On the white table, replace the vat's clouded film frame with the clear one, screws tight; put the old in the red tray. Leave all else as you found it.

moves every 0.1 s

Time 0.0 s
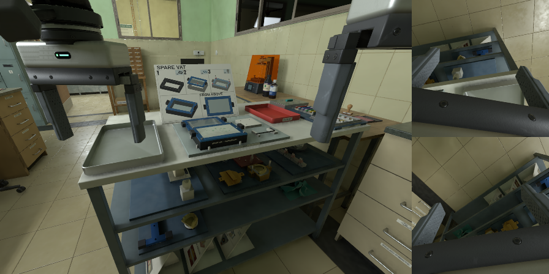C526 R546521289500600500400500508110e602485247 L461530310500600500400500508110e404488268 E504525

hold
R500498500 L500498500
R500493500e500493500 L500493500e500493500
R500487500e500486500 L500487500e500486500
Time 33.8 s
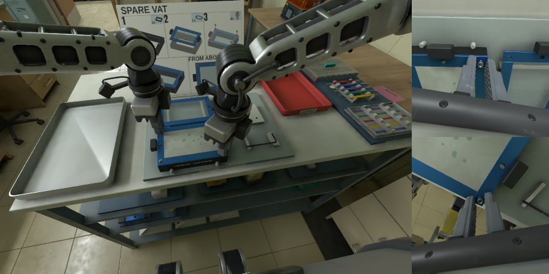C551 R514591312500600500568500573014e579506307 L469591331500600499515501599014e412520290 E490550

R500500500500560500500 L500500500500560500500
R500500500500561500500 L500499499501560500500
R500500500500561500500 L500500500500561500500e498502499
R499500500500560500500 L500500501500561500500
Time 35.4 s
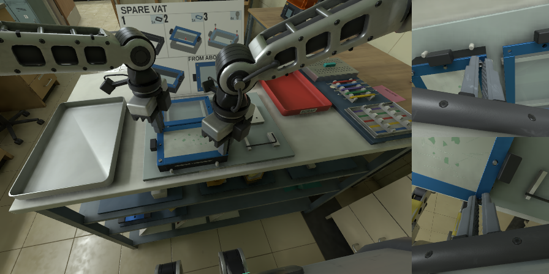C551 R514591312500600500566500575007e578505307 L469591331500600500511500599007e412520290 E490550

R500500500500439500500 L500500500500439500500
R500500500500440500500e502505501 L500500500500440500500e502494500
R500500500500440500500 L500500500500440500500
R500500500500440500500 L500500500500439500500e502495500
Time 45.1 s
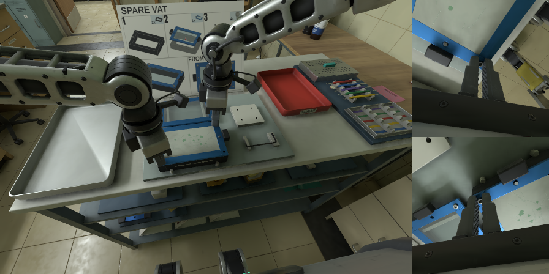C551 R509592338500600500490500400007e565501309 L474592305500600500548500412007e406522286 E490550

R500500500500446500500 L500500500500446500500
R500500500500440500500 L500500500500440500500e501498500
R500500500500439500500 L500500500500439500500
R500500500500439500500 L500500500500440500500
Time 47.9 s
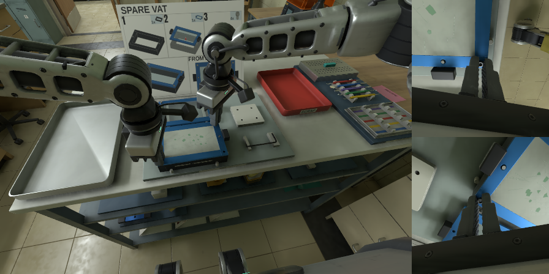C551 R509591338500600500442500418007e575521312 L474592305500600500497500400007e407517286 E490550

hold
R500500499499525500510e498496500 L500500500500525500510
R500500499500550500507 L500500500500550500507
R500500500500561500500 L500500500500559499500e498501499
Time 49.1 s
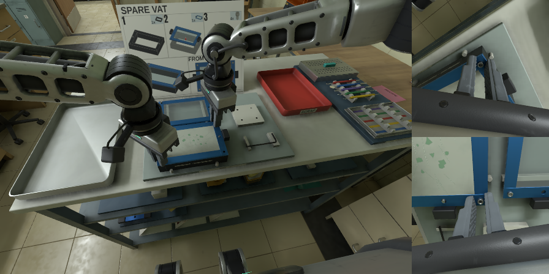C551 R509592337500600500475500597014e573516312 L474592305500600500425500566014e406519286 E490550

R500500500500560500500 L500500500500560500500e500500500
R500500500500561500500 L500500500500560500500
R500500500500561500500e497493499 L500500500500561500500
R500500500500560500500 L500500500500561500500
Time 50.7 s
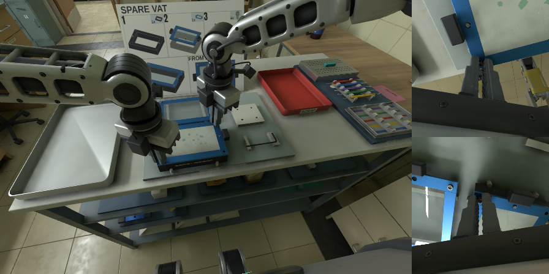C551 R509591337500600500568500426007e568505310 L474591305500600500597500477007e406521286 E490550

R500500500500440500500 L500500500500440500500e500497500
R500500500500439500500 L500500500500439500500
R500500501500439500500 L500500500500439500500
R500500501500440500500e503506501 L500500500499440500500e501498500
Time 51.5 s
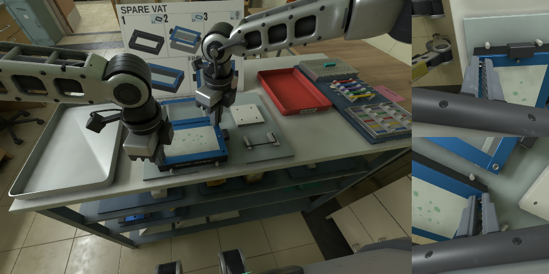C551 R509591337500600500556500583007e572513312 L474591305500600500500500600007e406520286 E490550

R499500500500440501500 L500500500500440500500
R499500500500439500500e503504500 L500500500499440500500
R499500500500439500500 L500500500499440500500
R499500499500440500500 L500500500500439500500e501496500
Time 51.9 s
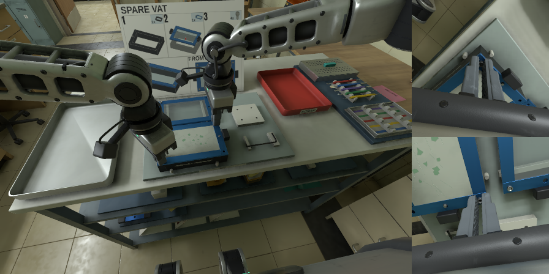C551 R509591338501600500471500596007e573515312 L474591305500600500422500563007e406520286 E490550

R499500499499440501500 L500500500500439500500
R499500499499439501500 L500500500500440500500
R499500499500439500500e501503500 L500500500500440500500e500496500
R499500499500440500500 L500500500500439500500
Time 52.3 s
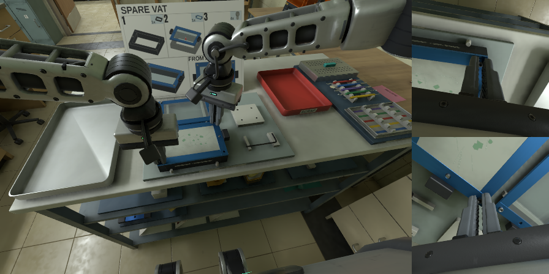C551 R509591338500600501407500537007e574518312 L474591305500600500402500478007e406518286 E490550

R499500499499440500500 L500500500500439500500
R499500499499439500500 L500500500500440500500e502495500
R500500499500439500500 L500500500500440500500
R500500499500440500500 L500500500500439500500
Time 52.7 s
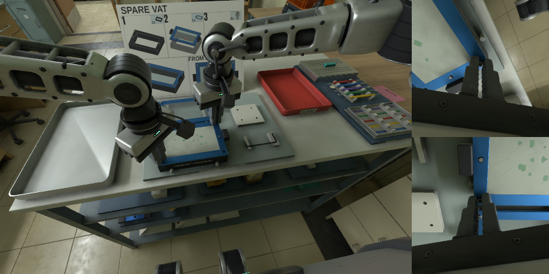C551 R509591338500600501413500450007e575520312 L474591305500600500456500410007e407517286 E490550

R500500499499444500500e500501500 L500500500500443500500
R500500499499464500500 L500500500500465500500
L500500500500487500500
R500500499500498500500
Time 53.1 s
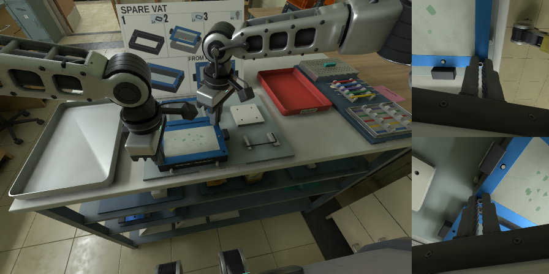C551 R509591338500600500442500419007e575520312 L474591305500600500498500400007e407516286 E490550

hold
R500500499500504500510 L500500500500504500510
R500500499500525500507 L500500500500525500507
R501500500500548500500 L500500500500548500500e499501500
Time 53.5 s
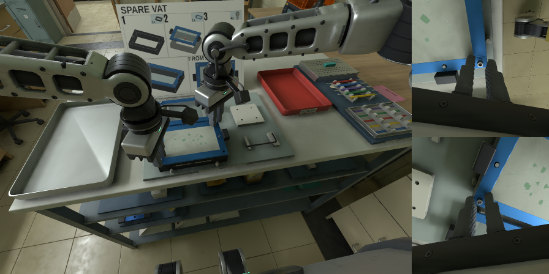C551 R509591337500600500424500435014e575520312 L474591305500600500473500404014e407517286 E490550

R500500500500558500500 L500500500500558500500
R500500500500560500500 L500500500500560500500
R500500500500561500500e498494500 L500500500500561500500e500503500
R500500501500561500500 L500500500500561500500
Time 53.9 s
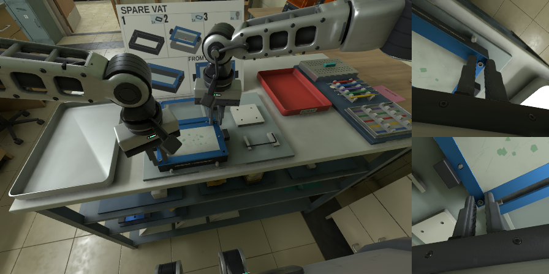C551 R509591337500600500402500519014e575519312 L474591305500600500408500461014e407518286 E490550

R500499500500560500500 L500500500500560500500e499502500
R500500500500560500500 L500501500500560499500
R500500500500560500500 L500500500500561499500e498501499
R500500500500561500500 L500500500500561500500
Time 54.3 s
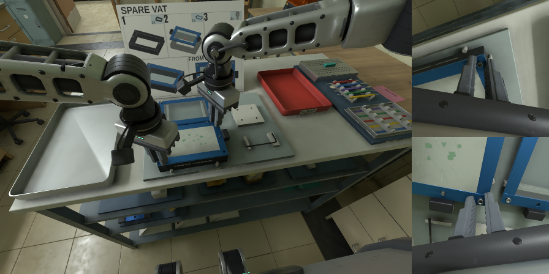C551 R509591338500600500453500588014e574517312 L474591305501600500412501547014e406519286 E490550

R500500500500561500500e498493499 L500500500500560500500
R500500500500560500500 L500500500500560500500
R500499500500560500500 L500500500501561500500e500500500
R500500500500561500500 L500500500501561500500
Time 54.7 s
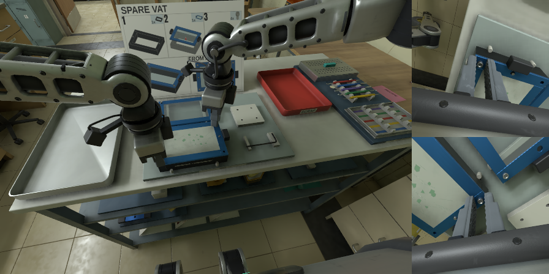C551 R509591337500600500530500595014e573514312 L474591305500600500471500596014e406520286 E490550

R500500500500561500500e497493499 L500500500500560500500
R500500500500560500500 L500500500500560500500
R500500500500560500500 L500500500500560500500e502500501
R500500500500560500500 L500500500501561500500
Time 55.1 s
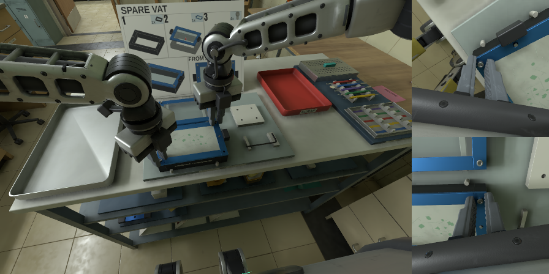C551 R509591337500600500597500526014e572512311 L474591305500600500566500575014e406521286 E490550

R500500500500560500500e495489498 L500500500501561500500
R500500499500561499500 L500500500500560500500
R500500500500561499500 L500500500500560500500
R500500500500560500500 L500500500500561500500e500500500
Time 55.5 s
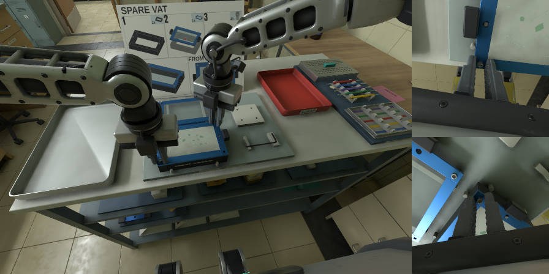C551 R509592337500600500580500440014e569507311 L474592305500600500600500495014e406522286 E490550

R500500500500560500500 L500500500500561500500
R500500500500552500486 L500500500500552500486
R499500500500511500500 L500500500500510500500
R500500500500466500500 L500500500500466500500e501497500
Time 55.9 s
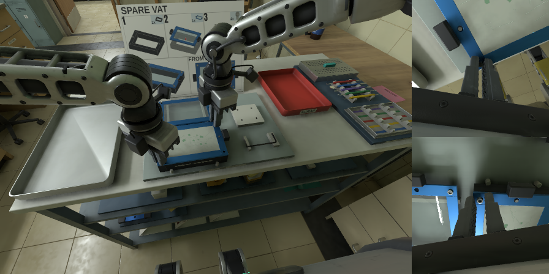C551 R509591337500600500550500414014e568505310 L474591305500600500590500457007e406523286 E490550

R501500500500444500500 L500500500500444500500
R500500500500440500500 L500500500500440500500
R500500500500439500500e504506501 L500500500500439500500e500497500
R500500500500439500500 L500500500500439500500
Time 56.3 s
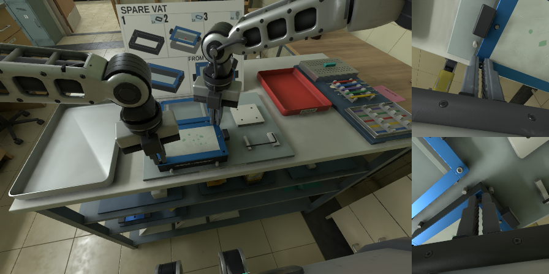C551 R509591337500600500599500485007e570509311 L474591305500600500590500543007e406521286 E490550

R500500500500440500500 L500500500500440500500
R500500500500440500500 L500500500500440500500e501496500
R499500500500440501500 L500500500500439500500
R499500500500439501500 L500500500499439500500
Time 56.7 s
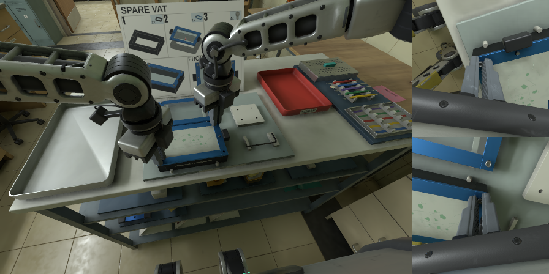C551 R509591337500600500574500568007e572512311 L474591305500600500523500597007e406520286 E490550

R499500500500439500500 L500500500499440500500
R499500500500440500500e502504501 L500500500500440500500e500497499
R499500500499440501500 L500500500500439500500
R499500500499439501500 L500500500500439500500
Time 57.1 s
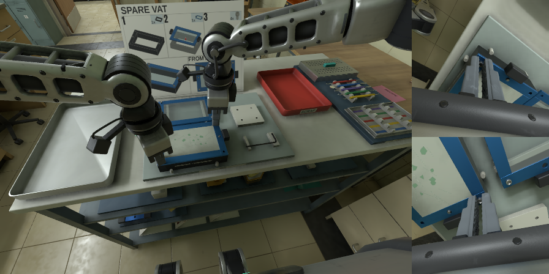C551 R509591338500600500493500600007e573515312 L474591305500600500438500578007e406520286 E490550

R499500500500439500500 L500500500500440500500e501496500
R499500499500440500500 L500500500500440500500
R499500499500440500500e502503500 L500500500500439500500
R499500499499439500500 L500500500500439500500
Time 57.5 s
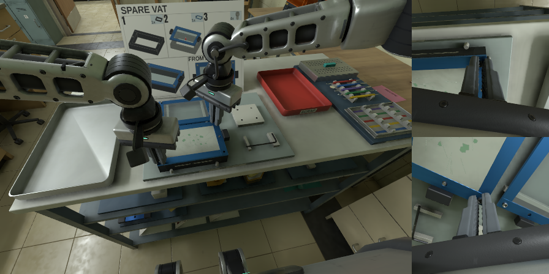C551 R509591338500600501418500557007e574517312 L474591305500600500400500500007e406519286 E490550

R499500499499439500500 L500500500500440500500e501496500
R499500499499440500500 L500500500500440500500
R499500499499440500500 L500500500500440500500e502495500
R500500499499439500500 L500500500500439500500
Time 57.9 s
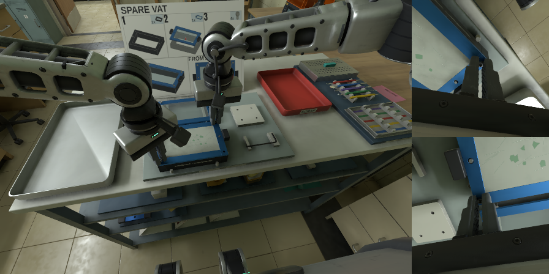C551 R509591338500600500402500482007e575520312 L474591305500600500429500430007e407517286 E490550

R500500499500439500500e501502500 L500500500500439500500
R500500499500444500500 L500500500500444500500
R500500499499465500500 L500500500500465500500
R500500499499487500500 L500500500500487500500
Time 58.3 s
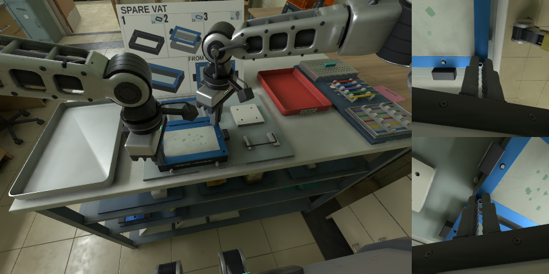C551 R509591338500600500442500419007e575521312 L474591305500600500497500400007e407516286 E490550

hold
hold
R500500499500525500510 L500500500500525500510e500499500
R500500499500550500507 L500500500501550500507
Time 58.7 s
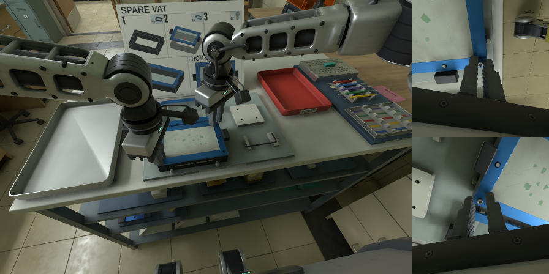C551 R509591337500600500424500435016e575521312 L474591305500600500473500404016e407516286 E490550

R500500500500560500500e500494499 L500500500500560499500
R500500501500560500500 L500500500500560500500
R500499501500560500500 L500500500500560500500e499501500
R500500500500561500500 L500500500500560500500
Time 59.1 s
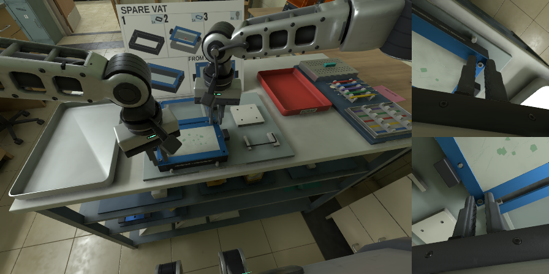C551 R509591337500600500402500519014e575519312 L474591305500600500408500460014e406518286 E490550

R500500500500561500500 L500500500500560500500
R500500500500560500500e498494499 L500500500500561500500e499502500
R500500500500560500500 L500500500500561500500
R500500500500561500500 L500500500500561500500
